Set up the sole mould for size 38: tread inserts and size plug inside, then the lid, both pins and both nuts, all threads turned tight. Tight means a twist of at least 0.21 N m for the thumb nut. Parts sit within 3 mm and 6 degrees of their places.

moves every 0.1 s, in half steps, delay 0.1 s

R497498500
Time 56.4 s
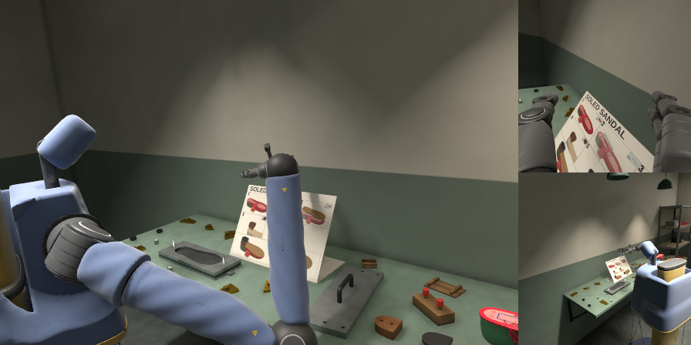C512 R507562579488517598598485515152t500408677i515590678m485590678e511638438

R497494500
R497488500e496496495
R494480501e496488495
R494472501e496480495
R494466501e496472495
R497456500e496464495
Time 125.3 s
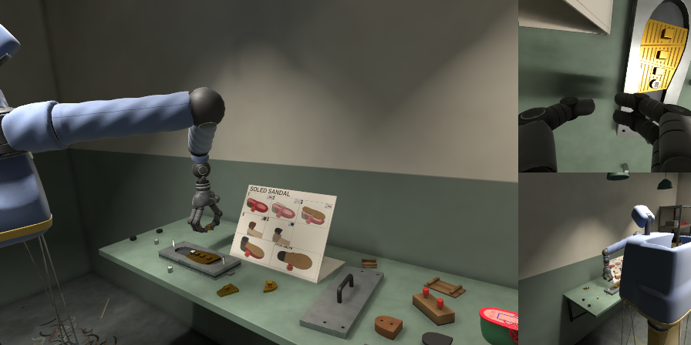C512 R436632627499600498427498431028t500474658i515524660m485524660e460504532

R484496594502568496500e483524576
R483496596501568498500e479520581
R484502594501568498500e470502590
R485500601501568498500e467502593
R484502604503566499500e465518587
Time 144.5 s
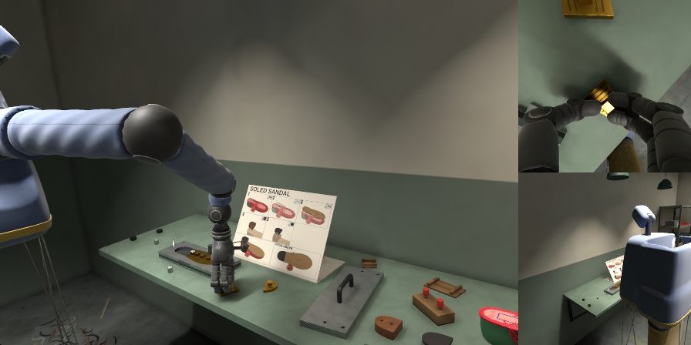C512 R465651531500600499481499402008t500484657i515514660m485515660e448512438

R497472501
R497466501m500486492
R497466501
R497472501
R497482501
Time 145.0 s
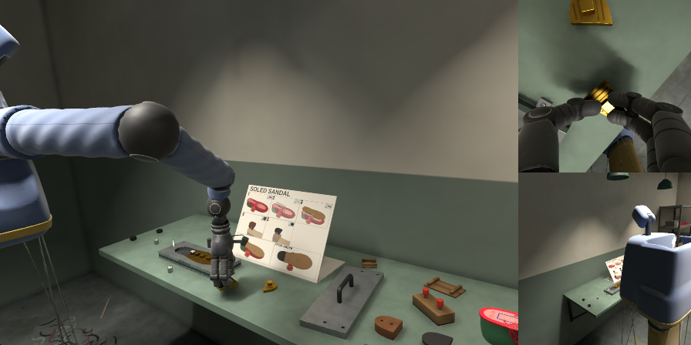C512 R465645531500600500481500402008t500484657i515514660m485515660e447510436

hold
hold
hold
R493478506500506500500
R488462512500516500500
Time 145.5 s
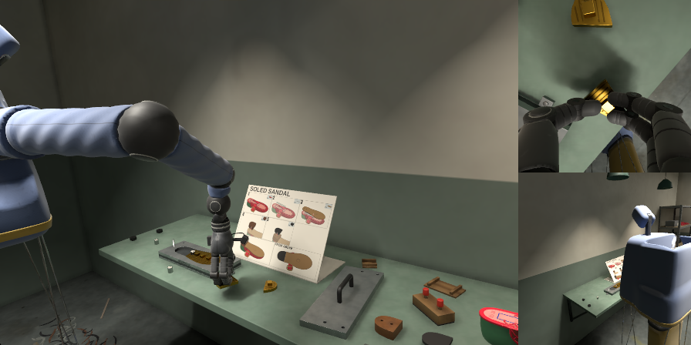C512 R465643531500600500480500402008t500484657i515514660m485515660e447510436

R484458521501528498500
R481466527501540498500
R480474530500548500500
R479478528502552501500
R481480529502552501500
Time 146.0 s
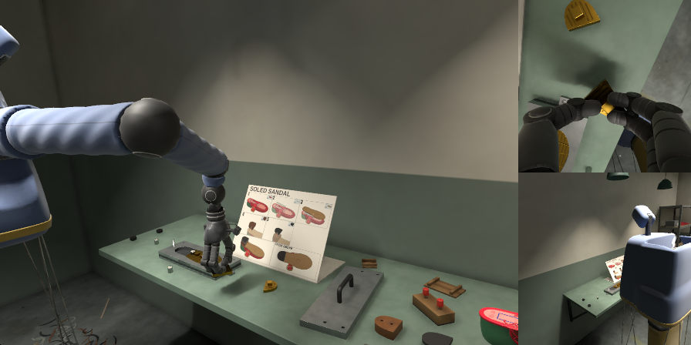C512 R461636538500600501446501416008t500484657i515514660m485515660e448509438

R479482528502552501500
R479484528502552501500
R480486526502554501500
R481488522500554500500
R480488524501552503500
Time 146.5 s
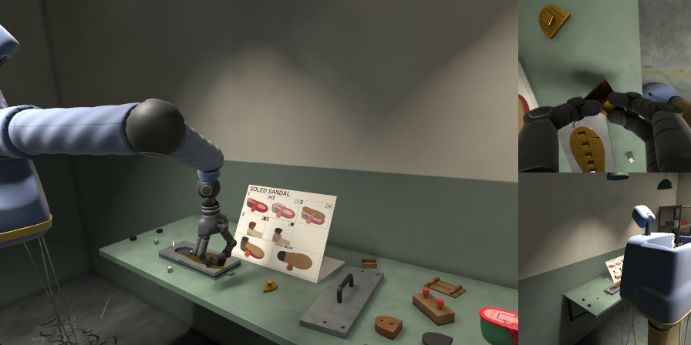C512 R456633544500600502413501450008t500484657i515514660m485515660e450510442

R480488524501552503500
R482490525502552501500
R482490525502552501500
R481490522502552501500
R481490522501552503500t500514492m500485491e510484518
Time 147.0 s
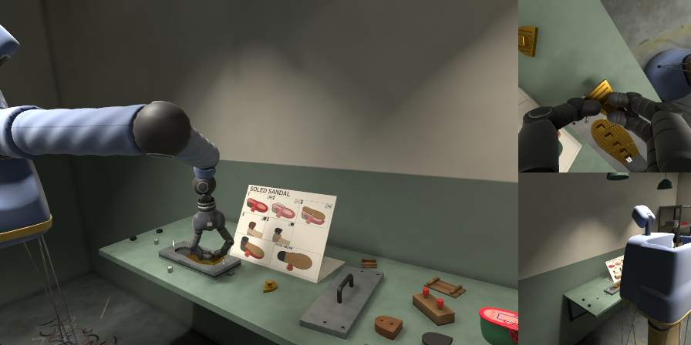C512 R452631551500600504400500495008t500484657i515514660m485515660e451511446

R483490523501552503500e511482520
R482490525501554503500e508494517
R479494521501554503500e506506511
R481492522501552503500e506502511
R483492523502552501500e507502514
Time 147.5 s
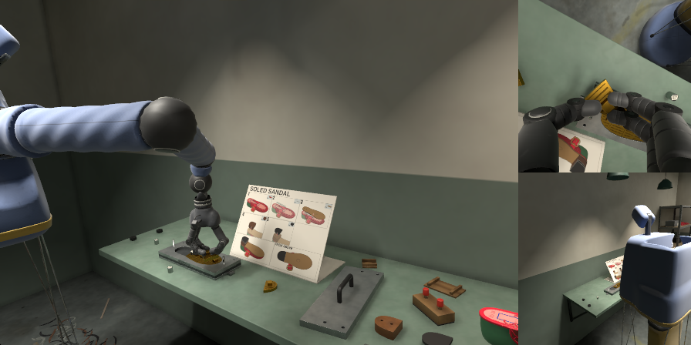C512 R448630557499600505409497541008t500484657i515514660m485515660e454509451

R482492525501552503500e508504517
R480492524501552503500e506506516
R480492526501552503500e507504519
R480492526503554503500e506502516
R479494528503552503500
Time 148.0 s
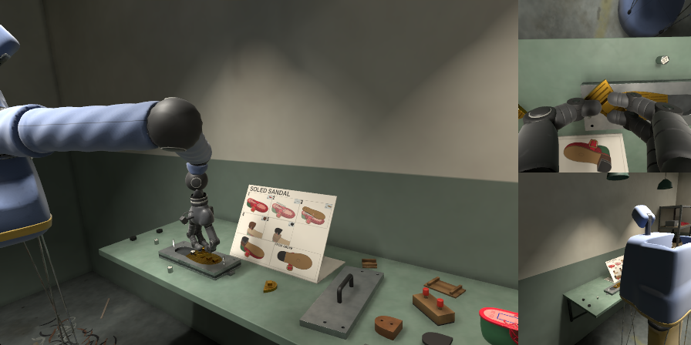C512 R444629563500600506438495578008t500484657i515514660m485515660e456509457

R479494528501552503500
R475494531501552503500
R474494532502552505500
R472494538502552505500
R469494545501550503500t500514493i500485490
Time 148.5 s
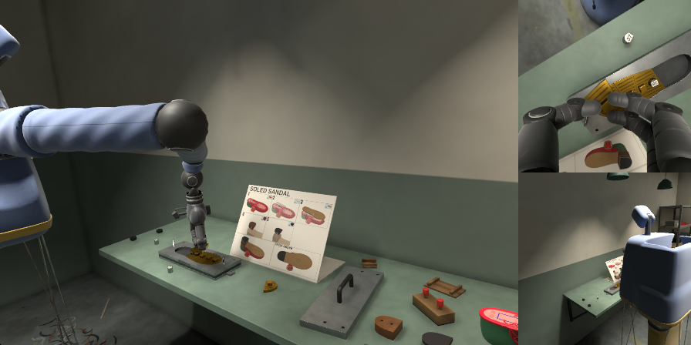C512 R438629571499600508481492598008t500484657i515514660m485515660e458511464

R453498565502534501500e517504569
R441500583502516501500e519504599
R435504591e518508611
R438510588e513516607
R448512577
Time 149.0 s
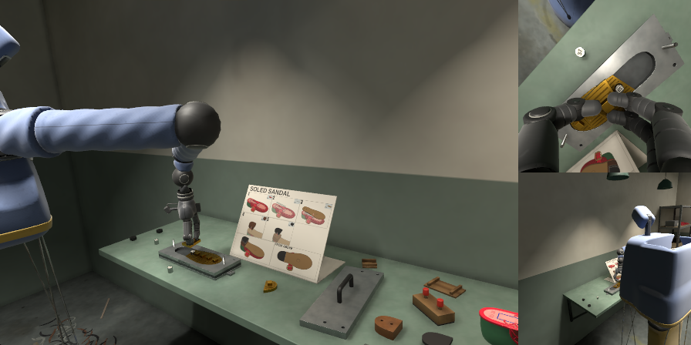C512 R424630592500600509497491600008t500484658i515514660m485515660e463513490

R454520563
R465524543
R476530529
R487530514500500500500
R493524506
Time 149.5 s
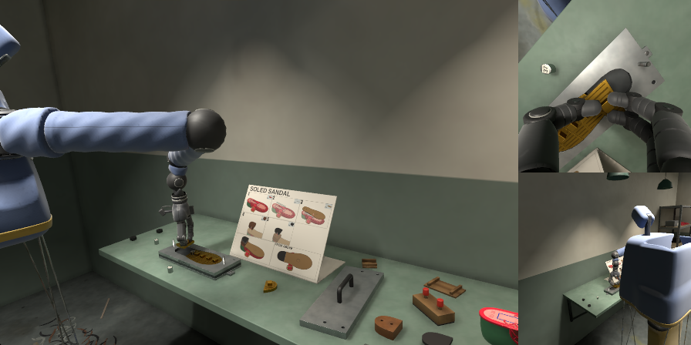C512 R417638602500600508497492600008t500484658i515514660m485515660e463519505

R497512501
R498502499
hold
hold
hold
R497496501503500497500
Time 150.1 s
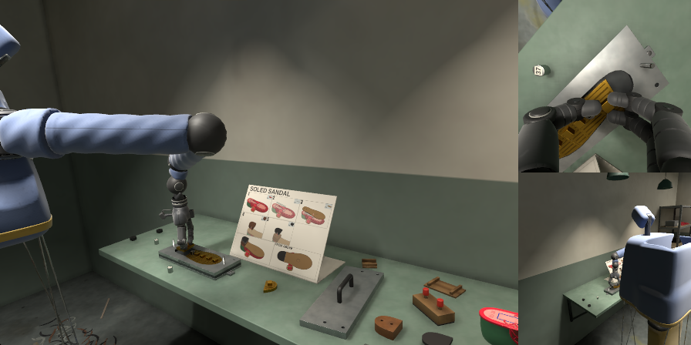C512 R417640603500600509497491600008t500484658i515514660m485515660e463520505

R496498500507500494500
R495500498507500494500e498504486
R495502498507500494500
R496502500507500494500
R496502498507500494500
